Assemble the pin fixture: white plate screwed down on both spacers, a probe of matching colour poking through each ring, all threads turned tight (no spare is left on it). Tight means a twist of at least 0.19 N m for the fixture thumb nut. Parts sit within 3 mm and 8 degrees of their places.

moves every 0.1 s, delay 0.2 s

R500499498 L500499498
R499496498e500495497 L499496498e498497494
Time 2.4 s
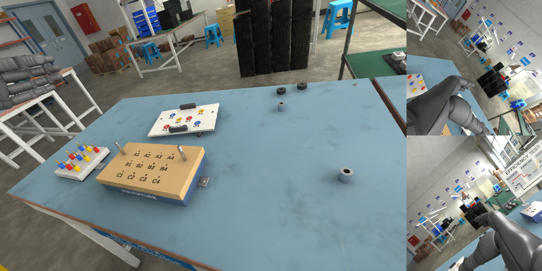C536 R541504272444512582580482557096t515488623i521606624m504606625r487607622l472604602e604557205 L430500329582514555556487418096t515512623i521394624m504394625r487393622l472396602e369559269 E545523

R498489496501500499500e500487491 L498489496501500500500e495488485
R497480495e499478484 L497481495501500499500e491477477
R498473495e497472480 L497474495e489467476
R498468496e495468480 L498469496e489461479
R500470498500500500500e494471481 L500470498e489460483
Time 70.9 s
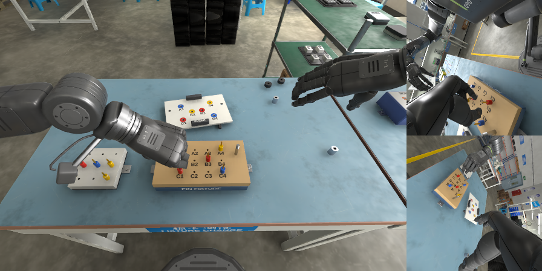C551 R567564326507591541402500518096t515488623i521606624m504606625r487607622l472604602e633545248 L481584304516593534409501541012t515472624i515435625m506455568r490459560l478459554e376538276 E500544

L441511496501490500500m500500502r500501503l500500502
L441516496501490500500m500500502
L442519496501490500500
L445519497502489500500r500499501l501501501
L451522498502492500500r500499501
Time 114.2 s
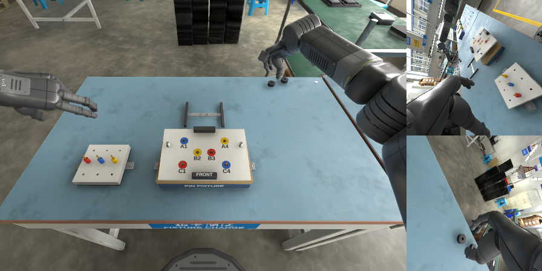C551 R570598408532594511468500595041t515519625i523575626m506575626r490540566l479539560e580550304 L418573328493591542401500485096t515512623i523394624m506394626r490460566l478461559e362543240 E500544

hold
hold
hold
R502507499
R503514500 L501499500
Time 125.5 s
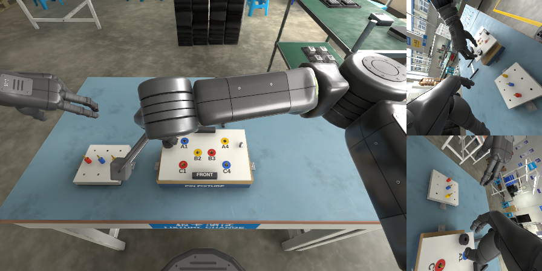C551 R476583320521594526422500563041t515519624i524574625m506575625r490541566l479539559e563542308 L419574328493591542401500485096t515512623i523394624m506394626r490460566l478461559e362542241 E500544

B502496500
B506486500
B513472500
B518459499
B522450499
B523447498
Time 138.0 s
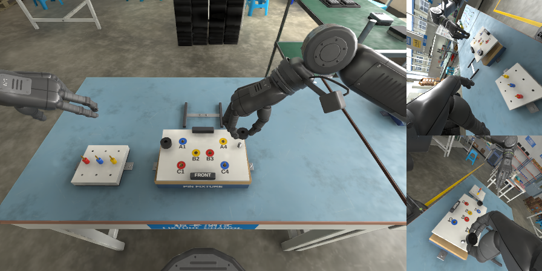C551 R524581319500600500400500501022t514527624i524563625m505564625r490543556l478542551e611555285 L419573328494591541401500485096t515511623i523395625m506394626r490460566l478461559e362542241 E500544

R502512499 L533500496493508501500t500487500i500511499m500512500
R501508499 L542501495491510501500t500487500i500512500m500513500
R501503499 L547501495490511501500t500486500i500513500m500512500
L550501494489512501500t500487500i500507500m500512500e515486541
L550501493489512500500t500496500i500505500m500506500e519485542
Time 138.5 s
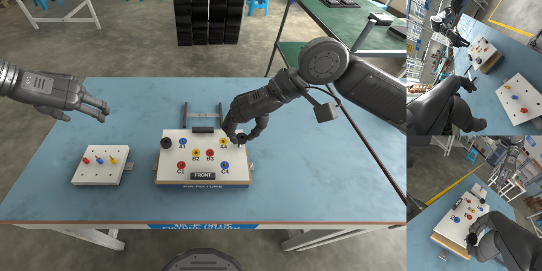C551 R524586319500600500400500501022t514527624i524563625m505564625r490543556l478542551e612558284 L435574326497595530400498498057t515489624i523419625m506416625r490460566l478461559e366538254 E500544

L550502493489512500500t500498500i500504500m500505500e523486543
L549502494489511501500t500502500i501500500m500501500
L546503495489512501500t500496500i500501500m500502500r500500499
L541503496489512500500t500499500i500501500m500502500r501500500
Rt502513497 L535504496490511500500t500497500m500501500r501500500
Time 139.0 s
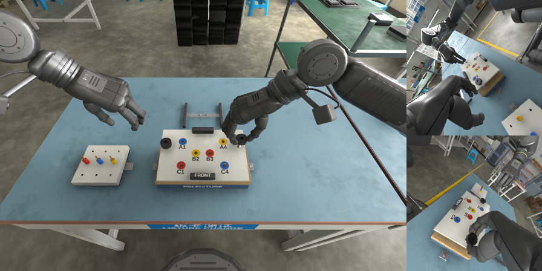C551 R524586319500600500400500501022t514527624i524563625m505564625r490543556l478542551e612558284 L458576322500599512402497519045t515483624i524424625m506423625r490460566l478461559e377533275 E500544

L529506496491510500500t500492499i500505500m500504499r500500499l500499499e525499528
L527512496t500498500i500501500m500501500r499500500l501500500e521501522
L526519496497503500500t500501500i500499500l500500501e516505517
L519523496r500500501e510507511
L509523497
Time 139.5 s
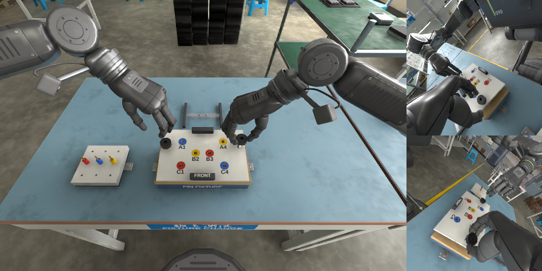C551 R524586319500600500400500501022t514527624i524563625m505564625r490543556l478542551e612558283 L472580320500600500405500532036t515478624i524427625m506427625r490460565l479461559e388533287 E500544

L502521499
L499516499
L499509499
L499503499501500500500
hold
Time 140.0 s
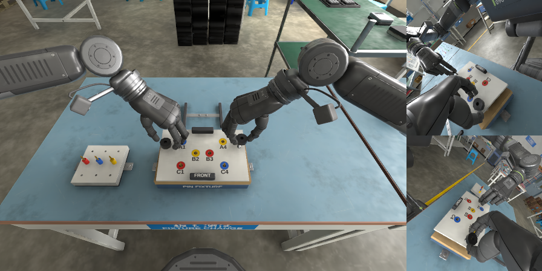C551 R524586319500600500400500501022t514527624i524563625m505564625r490543556l478542551e612558283 L476590320500600499405500532040t515481624i524425625m506426625r490460566l478461560e389537289 E500544

hold
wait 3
R499499499
L499499499
hold
hold
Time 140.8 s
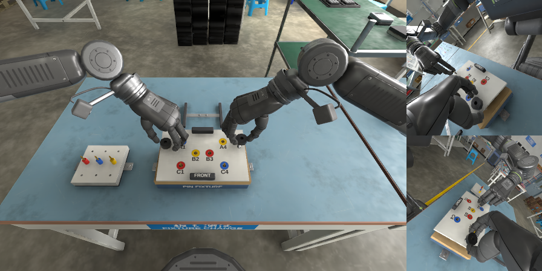C551 R524586319500600500400500501022t514527624i524563625m505564625r490543556l478542551e612558284 L475591320500600500405500532040t515481624i524425625m506426625r490460566l478461560e389537289 E500544

hold
R499501499
R499502499
R499504498
R500504499
R500505499
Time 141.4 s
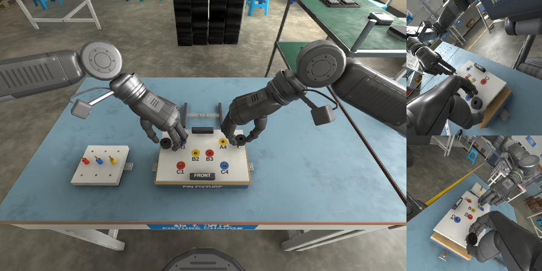C551 R523587319500600500400500501022t514527624i524563625m505564625r490543556l478542551e612558284 L475591320500600500405500532040t515481624i524425625m506426625r490460566l478461560e389537289 E500544

R500505499
R500505499
R500504499500502500500
R500502499500512500500
R500500499500525500500
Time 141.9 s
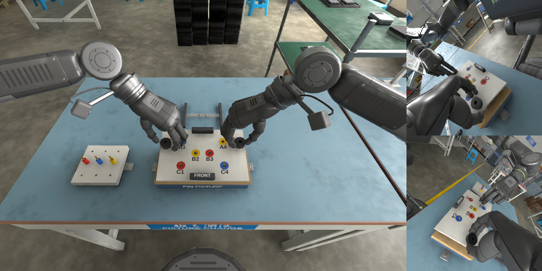C551 R523590319500600500400500502022t514527624i524563625m505564625r490543556l478542551e612559283 L475591320500600500405500532040t515481624i524425625m506426625r490460566l478461560e389537289 E500544

R500499499500539500500
R500499499500548500500
R500499499500552500500
R499499499500554500500 L500499500
R499500499500555500500
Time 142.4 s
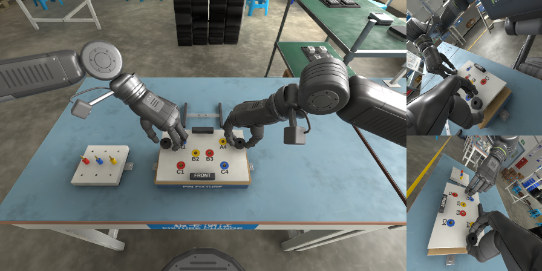C551 R523590319500600499425500566022t514527624i524563625m505564625r490543556l478542551e615557280 L475591320500600500405500532040t515481624i524425625m506426625r490460566l478461560e389537289 E500544

R499499499500556500500e471497528
R499499500500550500500
R499499500500541499500
R499499499500526499500
R499499499500513499500
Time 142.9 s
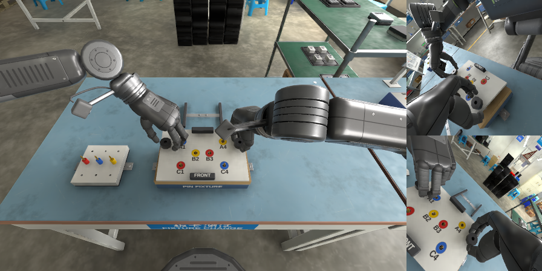C551 R523590319499600500490500599022t514527624i524563625m505564625r490543556l478542551e604557290 L475591320500600500405500532040t515481624i524425625m506426625r490460566l478461560e389537289 E500544

hold
hold
Rt503512498i499495499
Rt501505499i500498499m500498499
Rt500499500i500501500m500501500
Rm500501500
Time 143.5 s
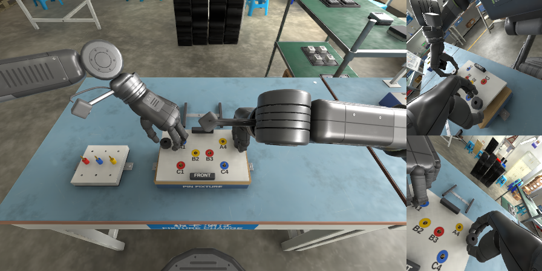C551 R523590319500600500501500600025t513525624i524564625m505566625r490543556l478542551e601557293 L475591320500600500405500532040t515481624i524425625m506426625r490460566l478461560e389537289 E500544

Rt500498500i500502500m500502500
Rt500498500i500502500m500502500
Rt501496500i500505500m500505500r500500501
Rt501494500i500509500m500508500r500499502l500499501
Rt502496500r500498506l501498505
Rm501504500r500499504l500499504
R500499500501499500500r501497504l500500504 L501499499
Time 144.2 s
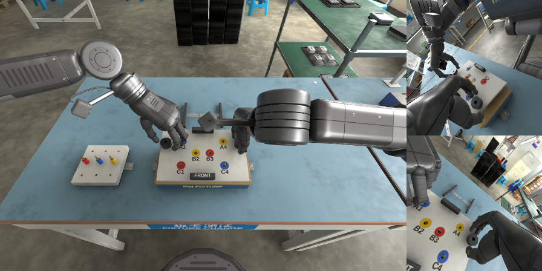C551 R523590319500600500501500600039t514519624i524573625m505574625r490541560l478540554e601557293 L475591320500600500405500532040t515481624i524425625m506426625r490460566l478461560e389537289 E500544

R494499504504494500500r501498504l501499504 L506498504499494497500
R487498508507487501500 L513496509498487493500
R486497512509482501500r500500502l501499503 L517495510498482490500
R490497513510481502500r499501501 L516496505499481490500e492501493
R496497513508480502500r499501501 L515497501500480493500
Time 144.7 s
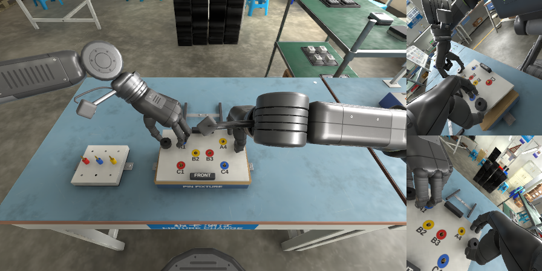C551 R519590323499600508484492598043t515516624i524574625m506575625r491539565l479539559e601557292 L480590323509600498402509515043t515483624i524425625m506426625r490460566l478461560e389538289 E500544

R499498512504479501500t499505500 L514498498500479497500t501496500
R503499511501479501500t497506500r500501501e520496484 L512499495500478499500t503495500
R507499509500478500500t494506500 L509499491500478499500t505494500
R510499504500478500500t492503499 L504499489500478500500t507495500
R512499499500478500500t491499500 L500499487499478500500e497474490
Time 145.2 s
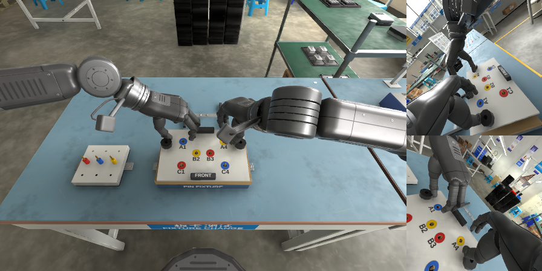C551 R518589328494599512455487588036t521523624i524574625m506575625r490540566l479539560e610557286 L485589323514599503402514484040t508480624i524425625m506426625r490460566l478461560e387533285 E500544

R511500493500478501500t492495500 L493499489499477500500t510503501
R509500489500477501500t495492501 L488500492500477500500t507507501
R505501485500477501500t498491501 L485501497500477501500t503508501
R502500484500477500500t501491501 L483501502500478501500t500509501
R498500483500478500500t503492501 L484499507500478500500t497508501
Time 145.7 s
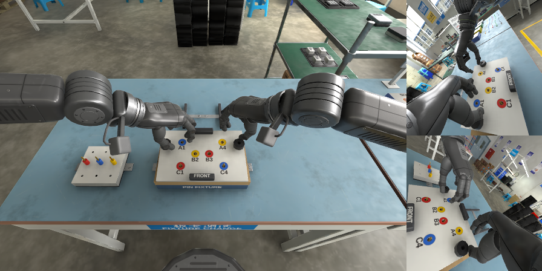C551 R521590325489599509424486563037t509522624i524574625m506575625r490540566l479539560e617556278 L481590320512599507416514447037t521477624i524425625m506426625r490460566l478461560e383525281 E500544

R493499483500478500500t505494500 L485499510500478500500t496507501
R489499485500478500500t507497500 L488499513501478500500
R486499487500478500500t507500500 L491500516501478500500t494500500e506503507
R485499492499478500500t507504500 L496500516501478500500t493496500e510500512
R485499496499478500500t506508500 L500500516500478500500t493491499e517498517
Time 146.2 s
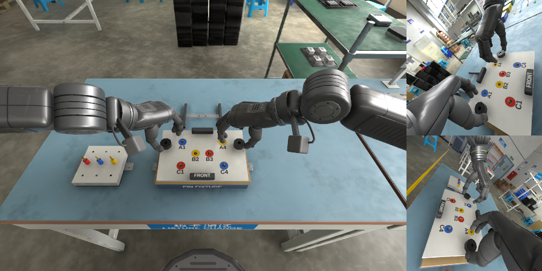C551 R518589318487599504406486531050t514510624i524574625m506575625r490540566l479539560e617556278 L476589326509599511440514421051t519492625i524425625m506426625r490460566l478461560e382527280 E500544

R487499502500478500500t503510500 L505499513500477500500t494487499e520497521
R490499505501478501500t500512500 L508499509500477500500t499485499e524496523
R495499508501478501500t495512499 L510498503501478500500t504488499e527495523
R500500510500478500500t493508500 L511499498500478500500t507490500e529494523
R506501509500478500500t491502500 L509500493500478501500
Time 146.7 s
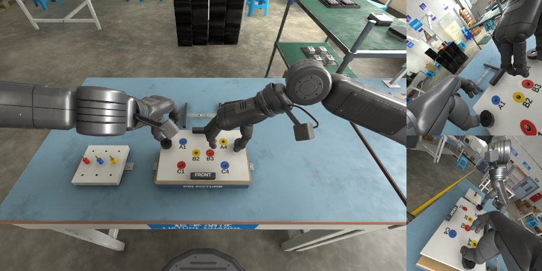C551 R513589319486599499401486496035t523525624i524574625m506575625r490540566l479539560e611558285 L478589330505599514473515405035t508476623i524425625m506426625r490460566l478461560e391525288 E500544

R510500507500478500500t491497500 L506500489499478501500t507501501
R513500504501484500500t491493501 L501500486500478501500t506505501
R514500501500491499500t494490501 L497500484499478500500t505508502
R514500497500497499500t498489501 L492501484499478501500t502511502e521496511
R513500494t501490501 L489500485499478501500t499512502e517496509
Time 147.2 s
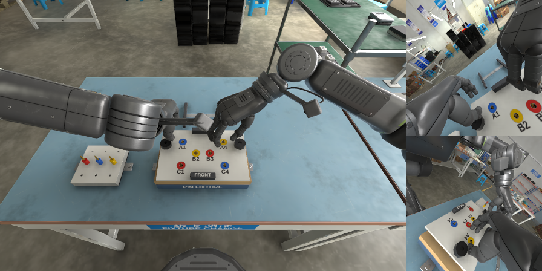C551 R517589321487599495405486471035t510525623i524574625m506575625r490540566l479539560e605560288 L478589326500599514509514401031t521471623i524425625m506426625r490460566l478461560e403523295 E500544

R508499494t503492501 L489501489499484501500t495513501e512497505
Rt505494501 L493501493499492501500t494511501
Rt506497501 L495501497t493507500
Rt505500500 Lt493503500
Rt504502500 Lt492500500
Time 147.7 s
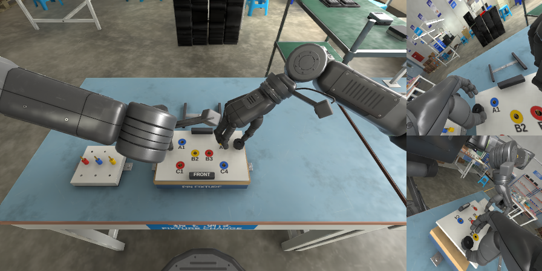C551 R520590320487599495406486470046t513514625i524574625m506575625r490540566l479539560e608560287 L475589323497599514527514405046t519486625i524425625m506426625r490460566l478461560e408522298 E500544

R500499499t503504500 Lt493498499
Rt503504500 Lt494496499
Rt503505500 Lt496495499
Rt503505500 Lt497494500
Rt503506500 Lt499493500
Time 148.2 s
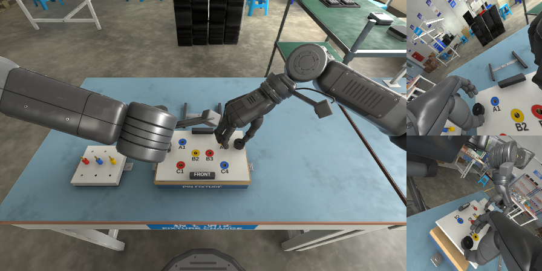C551 R520590320487599495405486470044t515515625i524574625m506575625r490540566l479539560e608560286 L475589323496599513526514404046t513486624i524425625m506426625r490460566l478461560e408522298 E500544

Lt499492500
R500499495t503507499 L494499499501494500500t500492499
R501499490 L487499499501486500500t500491499
R499499486t503507499 L483499500500480500500t500491499
R496499485t504508499 L483499503500478500500t501489499e507497503
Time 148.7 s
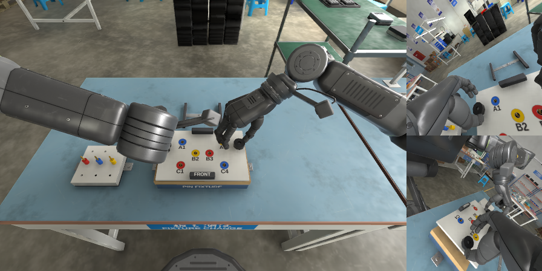C551 R521590319487599496405486470043t514516625i524574625m506575625r490540566l479539560e608560286 L473590322496599513533514407045t513485625i524425625m506426625r490460566l478461560e408522298 E500544

R491499487t503510499 L485499507500478500500e515487501
R488499490t501511499 L489498510501478500500t504488499e520477500
R486499495t499510499e495498507 L494498511501477500500t506489499e524481504
R485498501t497508499 L500498511501477500500t508492499e526487505
R487498505t496505499 L506498508500481500500t508497500e526489505
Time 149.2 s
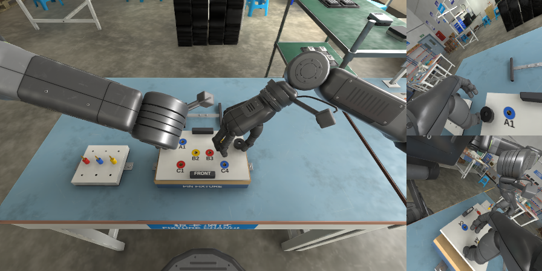C551 R518589314487599495405486471038t520522624i524574625m506575625r490540566l479539560e609560286 L467589325491599511564514424035t510476624i524425625m506426625r490460566l478461560e415516299 E500544

R489499508t494502500 L509499505500487500500t506502500e525491504
R494500511t494498500 L511499501t501506501e520495503
R497499513t494495501 L512499498t499508501e515498503
R502499513t494493501 L511499493t498510501e514498502
R506499511t495491501 L510499489500500500500t497511502e512493500
